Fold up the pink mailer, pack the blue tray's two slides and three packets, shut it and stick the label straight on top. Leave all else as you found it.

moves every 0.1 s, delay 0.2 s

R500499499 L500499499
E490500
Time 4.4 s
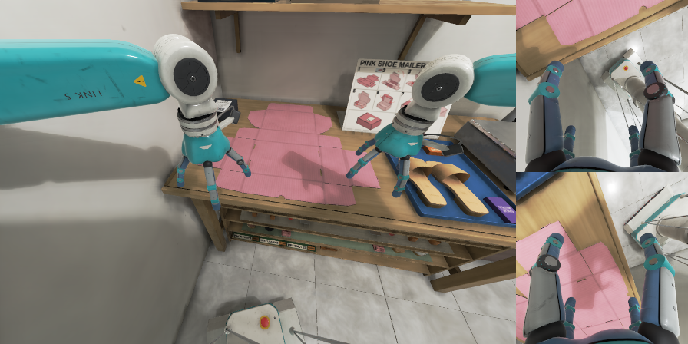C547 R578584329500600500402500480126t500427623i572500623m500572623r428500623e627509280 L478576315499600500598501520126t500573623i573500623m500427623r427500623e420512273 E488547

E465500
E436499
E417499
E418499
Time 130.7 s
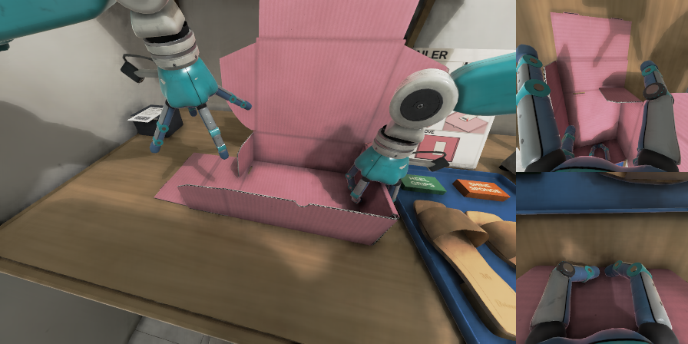C541 R561578317500600500416500445012t500486618i515500619m500511618r489500617e609494273 L477544330505597526444481581126t500573623i596500609m500427623r403500608e403499304 E512541

Le504457510
Le507460508
Le508462506
Le512461506
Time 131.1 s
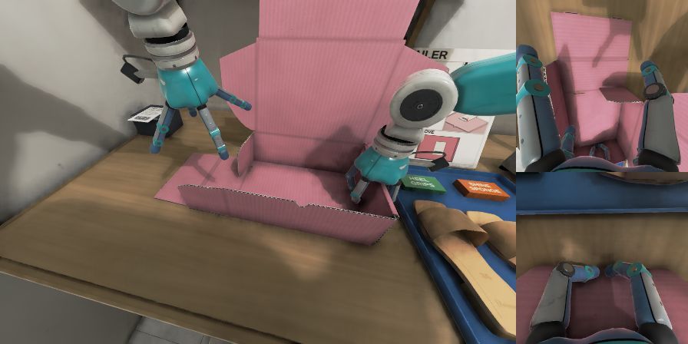C541 R561578317500600500416500445012t500486618i515500619m500511618r489500617e609494273 L477544330505597526444482581126t500573623i596500609m500427623r403500608e403481309 E512541

Le516459504
L500499499e516462502
Re499498501 Le520463501
Le523465500
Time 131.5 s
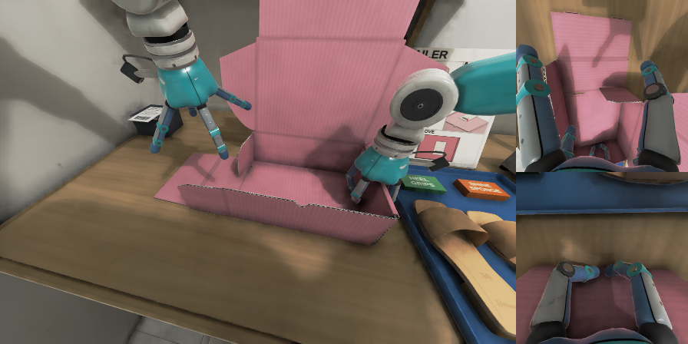C541 R561578317500600500416500445012t500486618i515500619m500511618r489500617e609494273 L476544330506597526444482581126t500573623i596500609m500427623r403500608e407464311 E512541

R500498500 Le526464498
L499499498e529466496
L499498499500500501500e531467494
Le533470493
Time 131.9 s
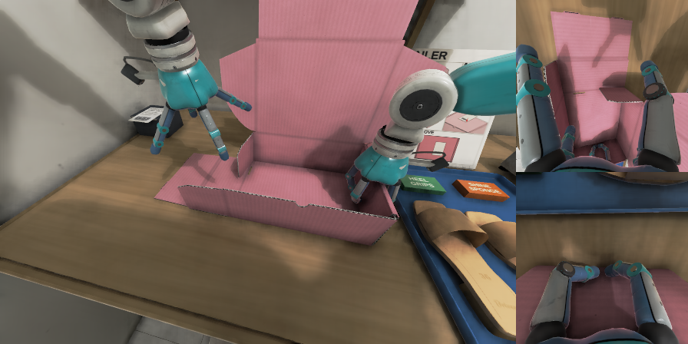C541 R561578317500600500417500445012t500486618i515500619m500511618r489500617e609494273 L477545330506597525444482581126t500573623i596500609m500427623r403500608e417448311 E512541

L500499499e537471491
Le531478491
hold
L499498499
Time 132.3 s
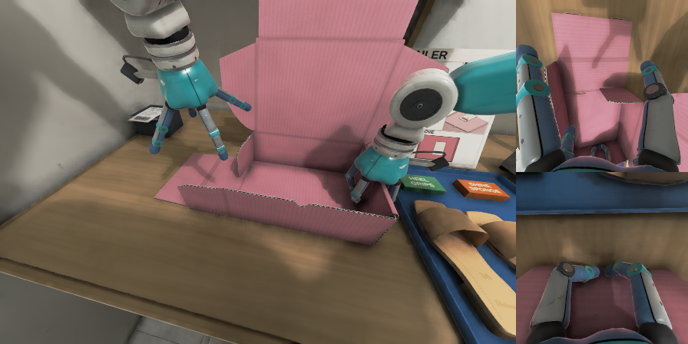C541 R561578317500600500417500445012t500486618i515500619m500511618r489500617e609493273 L476545330505597526444482581126t500573623i596500609m500427623r403500608e431435308 E512541

hold
hold
Rt500519486 L491503495500486499500t500497500m500503500e484512506
R500499499500500500500t500514491i474500481m500479483r521500484 L482507491501472497500t500489500m500512500e467524510
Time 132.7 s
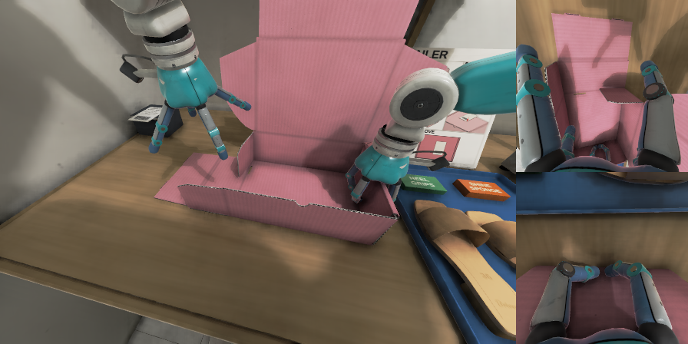C541 R561578317500600500417500445012t500486618i515500619m500511618r489500617e609493273 L476544330505597525444482581126t500573623i596500609m500427623r403500608e435432307 E512541

Rt500499500i494500497m500498498r501500498 L477509490502466497500t500488500m500512500e462530510
Rt500484505i514500504m500518505r482500505 L477509490502465497500t500489500m500511500e472525506
Rt500481505i519500505m500523505r477500506 L478508489502465497500t500492500m500511500
R500495499t500481504i522500504m500525505r475500505 L479508489502466497500t500494500m500512500
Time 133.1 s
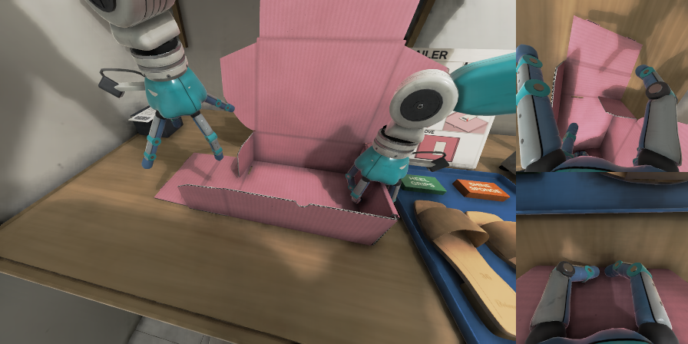C541 R561578317500600500416500445013t500485618i515500619m500511618r489500617e609494273 L470547327499596527421483558113t500564624i596500609m500437623r403500608e424440310 E512541

R500476499t500492501i512500502m500513502r488500502 L478508490502466497500t500495500m500512500
R500455500t500499500i504500500m500504500 L478508490502466497500t500495499m500512499
R498446499m500499500r501500500 L479508490502466497500t500493499m500512495
R494449499t500495500i505500500m500504500r495500500e506470502 L478509490502466497500t500492500m500512492
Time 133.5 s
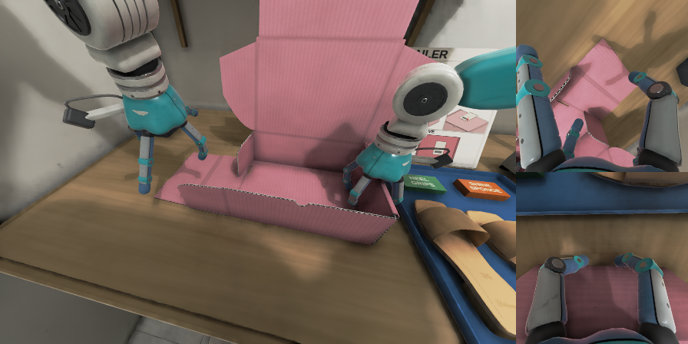C541 R561574317500600500417500445055t500465623i534500623m500534623r466500623e610491273 L460551323489596527402486511092t500555624i596500609m500450623r403500608e417447311 E512541

R481464500t500494500m500505500r494500500e493480508 L478509490502466497500t500492500m500513489
R468481501500501500500i505500500e480492514 L478508490502466496500t500492498m500510492
R456496501 L478508490501466496500t500491495m500504495
R453506501500501500500 L477509490501466497500t500490492m500502499e482511495
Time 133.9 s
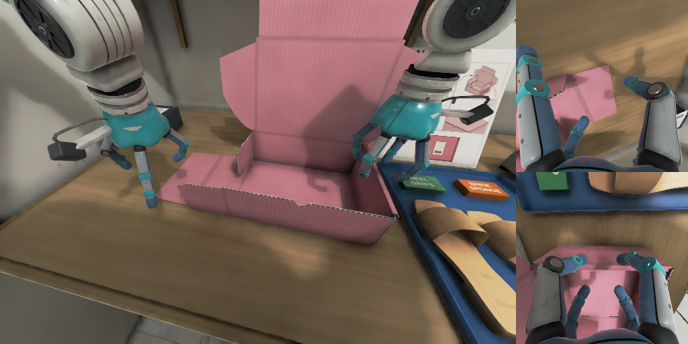C541 R557554318500600500416500445061t500463623i537500623m500537623r463500623e612480275 L451555319481596522408491461067t500546623i596500609m500466616r403500608e410453311 E512541

R462518501500501500500 L478509490502466497500t500488490e484509495
R475530500500501500500 L478508490502466497500t500487495i499500501m500510497r501500501
R487542500 L478507490502466497500t500502501i500500499m500501500r501500500
R495546499 L479508491501468497500t500502499
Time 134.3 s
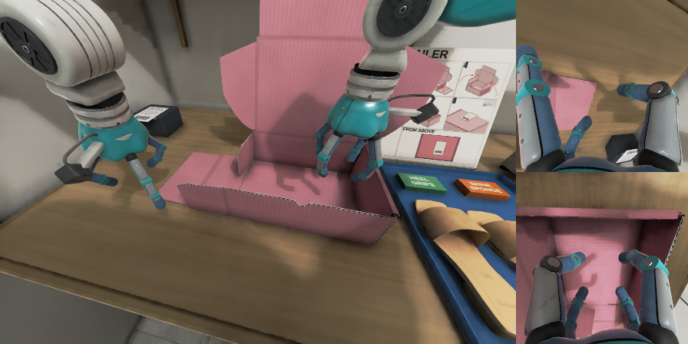C541 R539557318500600500416500446065t500461623i539500623m500539623r460500623e599483281 L441560314477596514439496421049t500533615i596500609m500471611r403500608e402457308 E512541

R499530499 L487504495501480498500t500501497
L496500498t500496497i501500499m500503499
Lt500491497i501500500m500514493r499500499
Lt500501500i503500497m500501499r496500497
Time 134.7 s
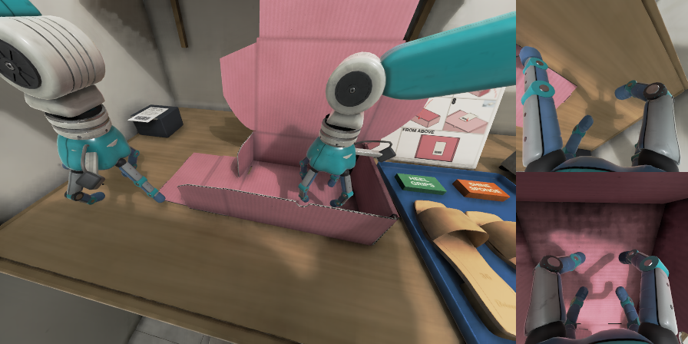C541 R536574318500600500415500447065t500461623i540500623m500539623r460500623e592494281 L433563311476597505478500403045t500531613i594500611m500473611r407500611e394460305 E512541

R500500499 Lt500501500m500495502r497500497
R499504499
R499508499 Lr497500497
R498510499 Lr498500498
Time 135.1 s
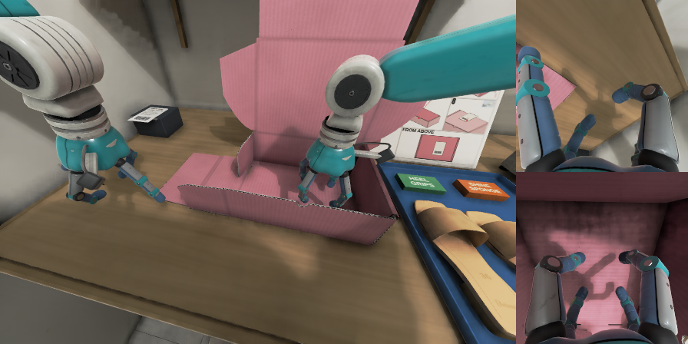C541 R536574318500600500415500447065t500461623i540500623m500539623r460500623e592494281 L433563311476597506478500402038t500528611i595500610m500477609r407500612e394461305 E512541

R498510500 Lm500499500r496500496
R499506500
hold
hold
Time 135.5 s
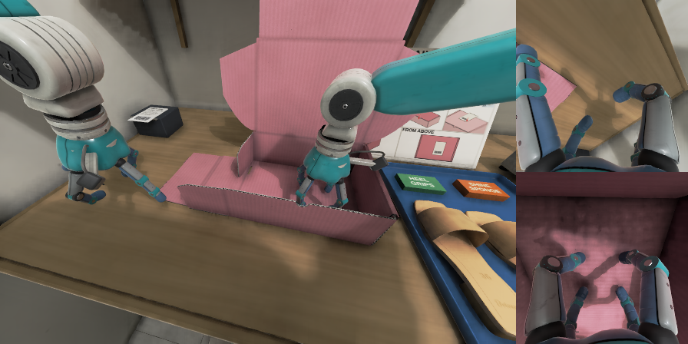C541 R535579318500600500415500447065t500461623i540500623m500539623r460500623e590497281 L433563311476597506478500403043t500528611i596500608m500472611r408500612e394461305 E512541

hold
R500500499
R500503499
R500505499
R500507499
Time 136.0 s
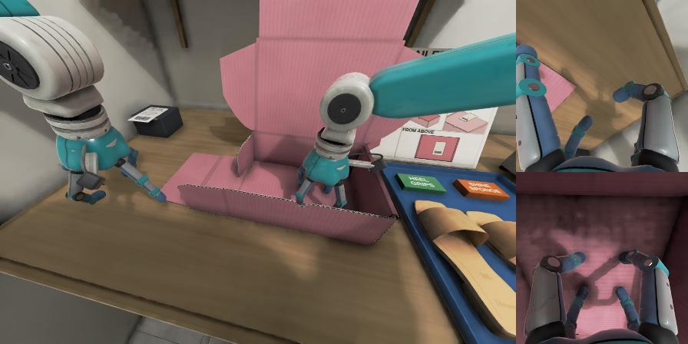C541 R535580318500600500415500447065t500461623i540500623m500539623r460500623e590498280 L433563311476597506478500403043t500528611i596500608m500472611r408500612e394460305 E512541

R500508499
hold
R500508499r499500501
Ri499500501m500501501
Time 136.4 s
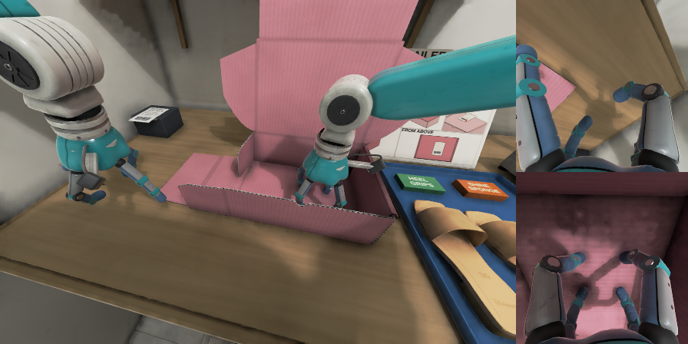C541 R535580319500600500415500447065t500461623i540500622m500539622r461500622e590498281 L433563311476597506478500403043t500528611i596500608m500472611r408500612e394461305 E512541

hold
R500510499
R500512499t500499501r499500502
R500513498i499500502
R500514498m500501502
Ri498500502r498500502
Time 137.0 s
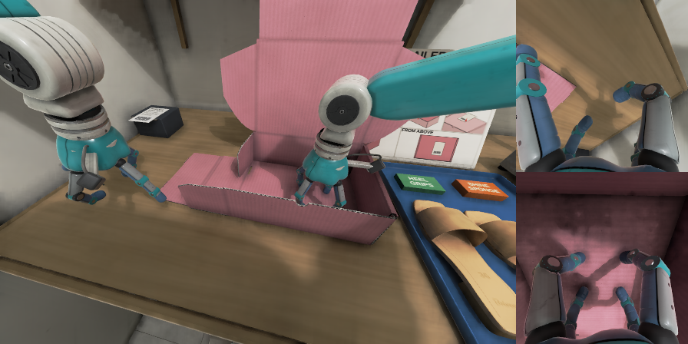C541 R535580319500600500415500447065t500461623i541500623m500539623r461500623e590498281 L433563311476597506478500403043t500528611i596500608m500472611r408500612e394461305 E512541

hold
R500515498t500499500
Rr497500501
Rm500502501
Ri497500501 L505505501
Rr496500501 L512515501
L518521501
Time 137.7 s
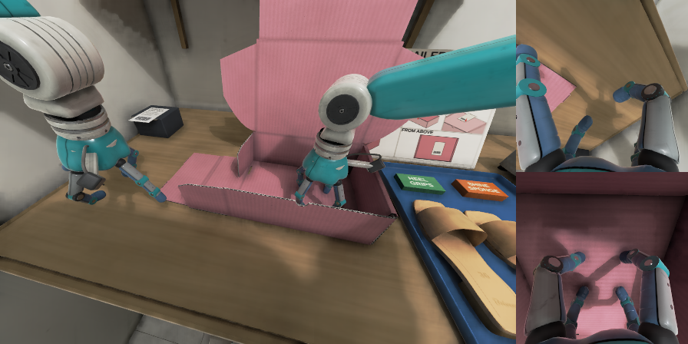C541 R535580319499600500415500447065t500460623i541500623m500539623r461500623e590498281 L433563311476597506478500403043t500528611i596500608m500472611r408500612e394461305 E512541

L519522502e522518511
L517517507
Rr495500502 L512509514
Ri496500501 L509502520
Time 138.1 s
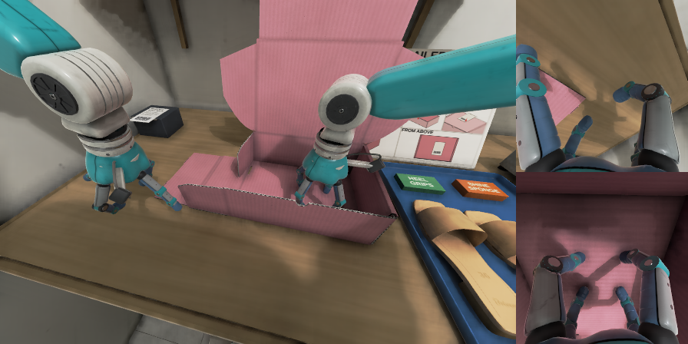C541 R535580319500600500416500447065t500460623i541500623m500539623r461500623e590498281 L440571311476597506478500403043t500528611i596500608m500472611r408500612e402468310 E512541

Rm500503501 L508499524
Rt500499500 L511498528
Rr494500502 L516497529i499500501
L523497528
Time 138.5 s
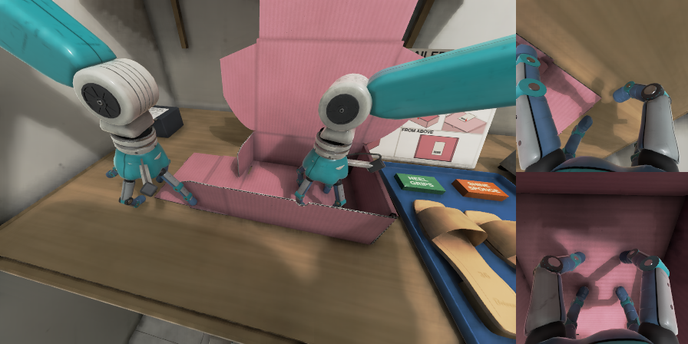C541 R535580319500600500415500447065t500460623i541500623m500539623r461500623e590498281 L444573318476597506478500403043t500528611i596500608m500472611r408500612e406470312 E512541

Rt500499500 L529497524i499500501e527503507
L533498518e531505507
Ri495500501r493500502 L535498511e529506505
Rt500501500 L536499503i501500499e529508504
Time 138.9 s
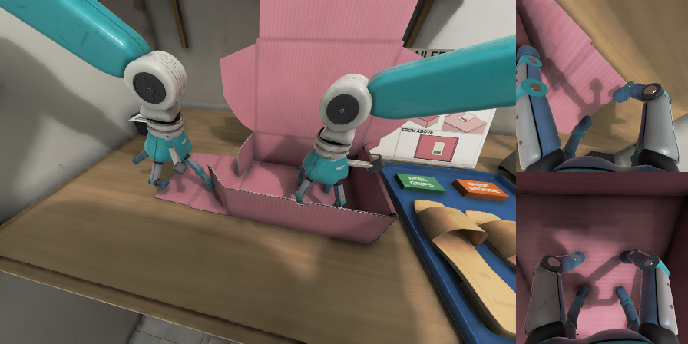C541 R535580319500600500415500447066t500460623i541500623m500539623r461500623e590498281 L453573329476597506478500403043t500528611i595500610m500472611r408500612e415471314 E512541

L537500496e530506503
Rm500504501 L534501488i502500498
Rr492500502 L530500483
L524500478
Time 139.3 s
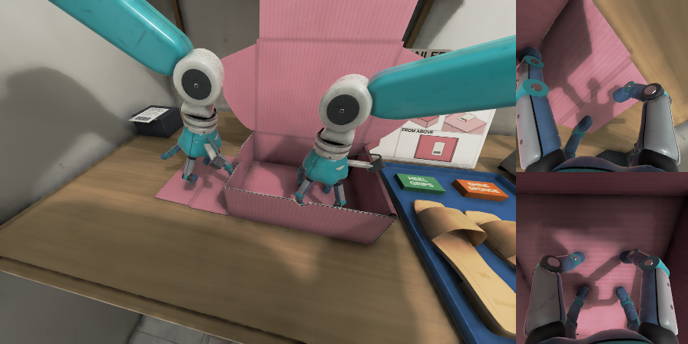C541 R535580319499600500415500447066t500460623i541500623m500539623r461500623e590498281 L469572331476597506478500403043t500528611i593500611m500472611r408500612e428473316 E512541

Ri494500501 L519501476
L511490484i503500498
Rr491500502 L500471501499500500500
L491458514i503500498e484468501
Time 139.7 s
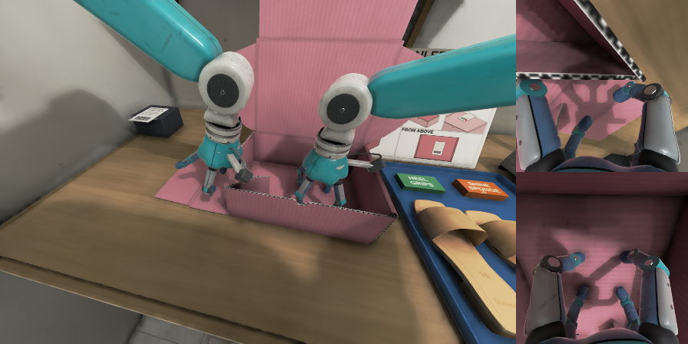C541 R535580319499600500415500447065t500460623i541500623m500539623r461500623e590498281 L480572322476597506478501403043t500528611i594500610m500472611r408500612e436475316 E512541

L486457517i503500497
L486466513499507498500i503500496
Ri493500501r490500501 L488482508499520495500i502500498
Rm500505501 L489494505498528494500i501500499
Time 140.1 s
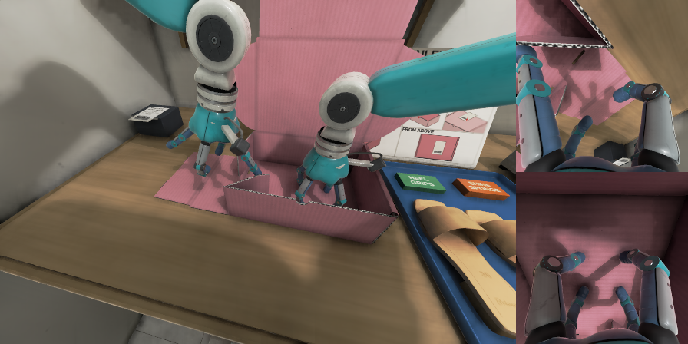C541 R535579319499600500415500447065t500460623i541500623m500539623r461500623e590498281 L477557325476597506478500403043t500528611i597500608m500472611r408500612e431464316 E512541

L488499504498531493500i499500500
L487501504498531493500e473495495
L486501504498531493500i501500499
Rr489500502 L486501504498531493500
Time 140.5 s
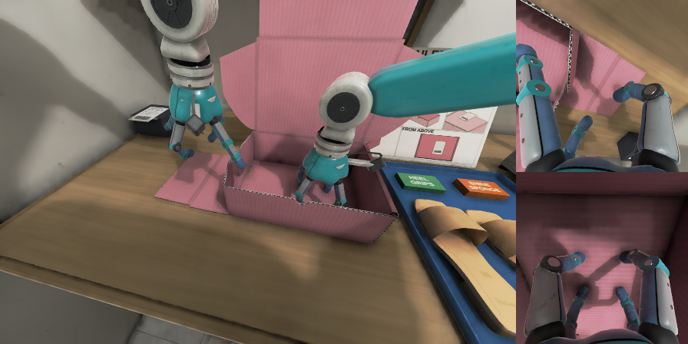C541 R535579319500600500415500447065t500460623i541500623m500539623r461500623e590498281 L472552327488599510444502417043t500528611i596500608m500472611r408500612e419460314 E512541

L486502503498531493500
Ri492500501 L487502504498531492500i502500498
L487502505498531492500
L487503505499531493500
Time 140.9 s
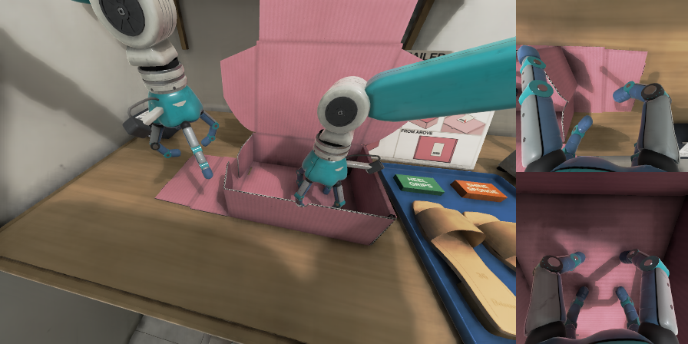C541 R535581319500600500415500447065t500460623i541500623m500539623r461500623e589499281 L467554328503599510414508450043t500528611i595500609m500472611r408500612e407460311 E512541

Rr488500502 L488504505499531493500i502500498
L488506506498530493500
Rm500506501 L486508507498528494500
L483515509499520495500e490512495
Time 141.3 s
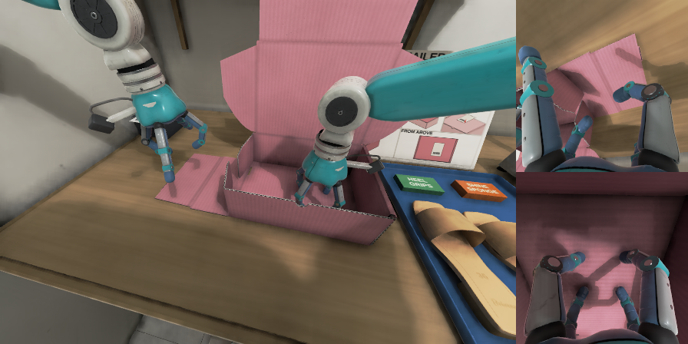C541 R535581319500600500415500447065t500460623i540500623m500539623r461500623e589499281 L462555329517598503402517493043t500528611i594500610m500472611r408500612e397462307 E512541

L478526512e493516498
Rr487500502 L475535515500503500500e497522499
Ri492500501 L476539517500501500500
L481533513
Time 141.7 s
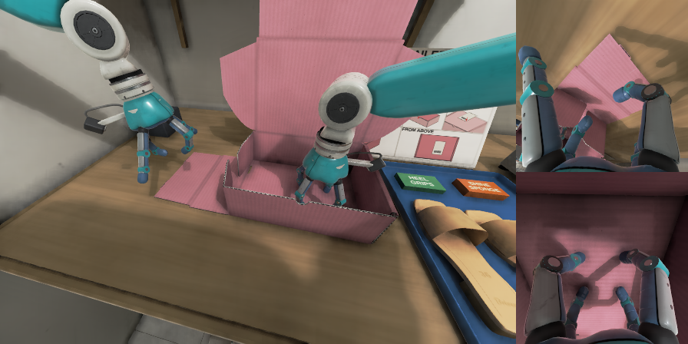C541 R535579319500600500415500447066t500460623i540500623m500540623r461500623e590498281 L454561333524597495405524521043t500528611i594500610m500472611r408500612e392467305 E512541

L491516508
Ri492500500
Rr487500502
hold
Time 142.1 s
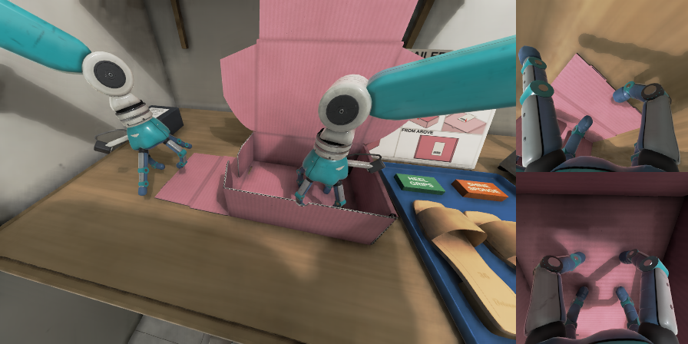C541 R535580319500600500415500447066t500460623i540500623m500540623r461500623e590498281 L446574337524597494405524522043t500528611i594500610m500472611r408500612e392476305 E512541

L500500501
hold
Rr486500502 L500501502
L500501503
hold
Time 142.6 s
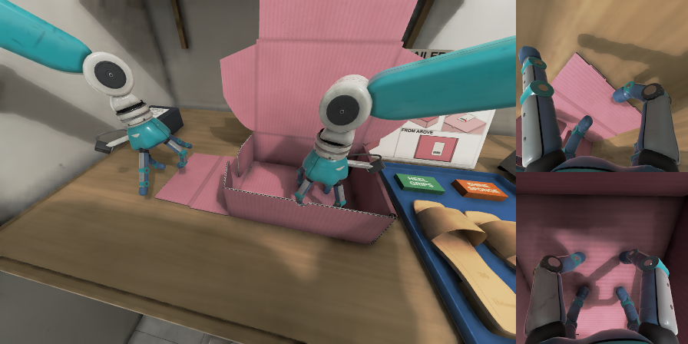C541 R535580319499600500415500447066t500460623i540500623m500540623r461500623e590498281 L446574338524597495405524522043t500528611i594500610m500472611r408500612e392476305 E512541

hold
Rm500505501
L500502501
L501511502
Ri491500501 L501519503500501500500
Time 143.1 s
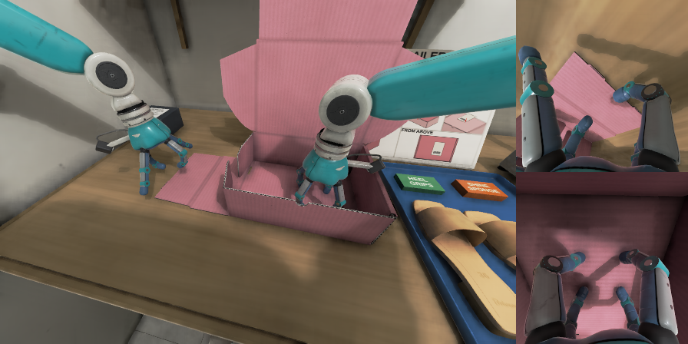C541 R535580319499600500415500447066t500460623i540500623m500540623r461500623e590498281 L446575338523597495405524522043t500528611i594500610m500472611r408500612e392476305 E512541

L500514502
L500505501
Rr485500501
hold
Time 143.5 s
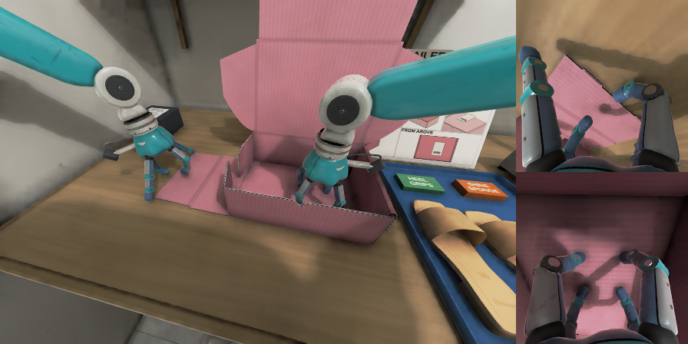C541 R535580319500600500415500447066t500460623i540500623m500540623r461500623e590498281 L447580338524597494406524523043t500528611i594500610m500472611r408500612e394480305 E512541

hold
Ri492500500 L500502501
L500504502
L500506502
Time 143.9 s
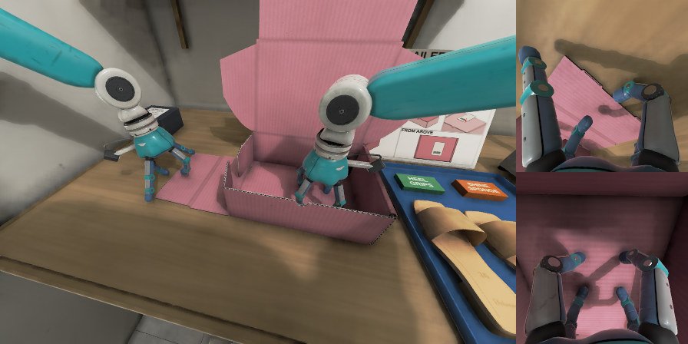C541 R535580319500600500415500447066t500460623i540500623m500540623r460500623e590498281 L447580338523597495406524523043t500528611i594500610m500472611r408500612e394481305 E512541

Rm500504501 L500506501
L500506501
L500506501
L500500501
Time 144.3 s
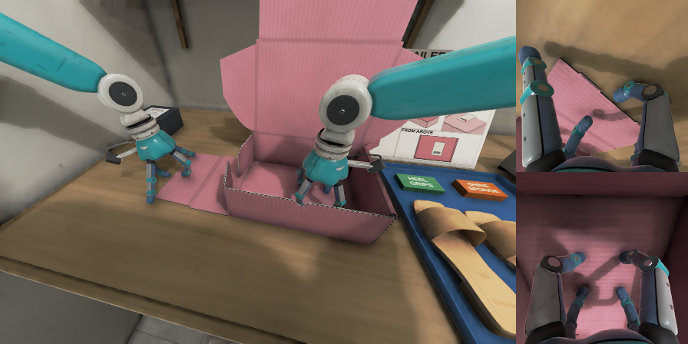C541 R535580319499600500415500447066t500460623i540500623m500540623r460500623e590498281 L447583338523597495406524523043t500528611i594500610m500472611r408500612e394482305 E512541

Lt500501501
hold
hold
hold
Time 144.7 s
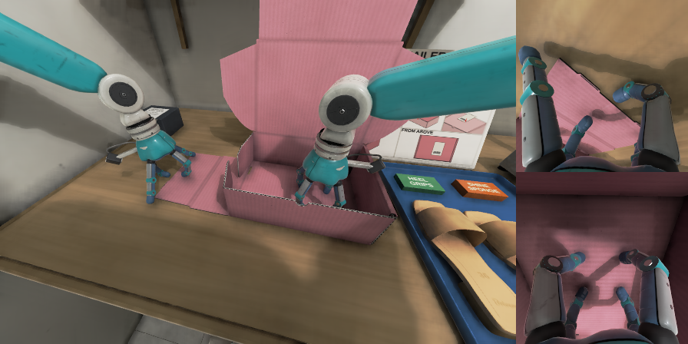C541 R535580319499600500415500447066t500461623i540500623m500540623r460500623e590498281 L447583338523597495406524523043t500528611i594500610m500472611r408500612e394482305 E512541

L500500501t500501500
L501500501
L503500500
Rt500499500m500503501r486500502 L505500500
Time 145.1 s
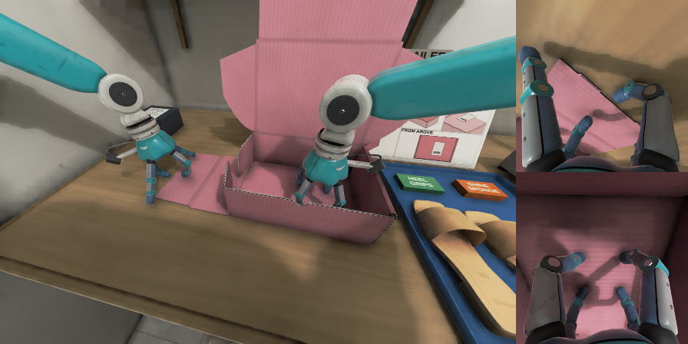C541 R535580319499600500415500447066t500461623i540500623m500540623r460500623e590498281 L447582338523597495406524523043t500528611i595500610m500472611r408500612e394482305 E512541

L506500500
L506500500
L506500500
L506500500
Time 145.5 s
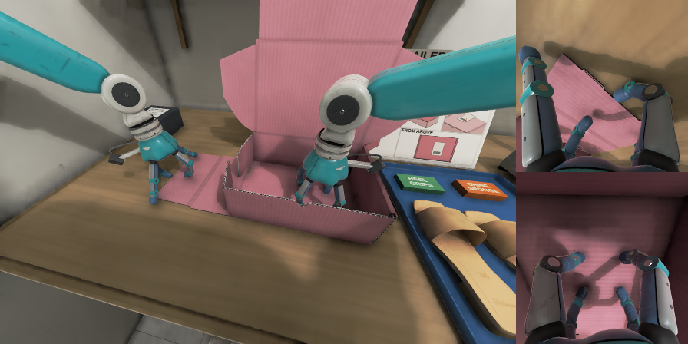C541 R535580319499600500415500447067t500460623i540500623m500540623r460500623e590498281 L449582338523597495406524523044t500529611i595500610m500472611r408500612e395483306 E512541

Rt500501500 L506500499
L506500499t500498500
L506501499t500496500
Lt500495500
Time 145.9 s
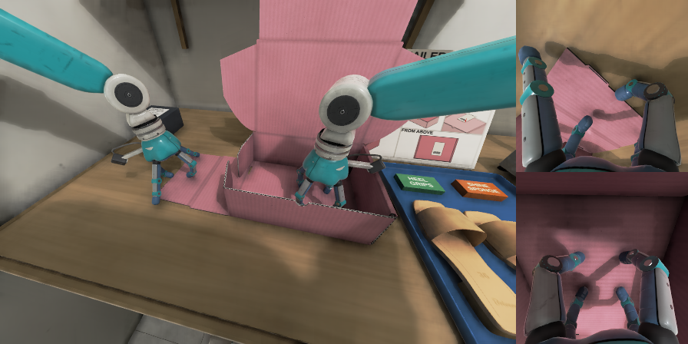C541 R535580319499600500415500447066t500460623i540500623m500540623r460500623e590498281 L450582338523597495405523522047t500532611i595500610m500472611r408500612e396482306 E512541

Lt500494500
Rr487500502 Lt500493499
Lt500492499
hold
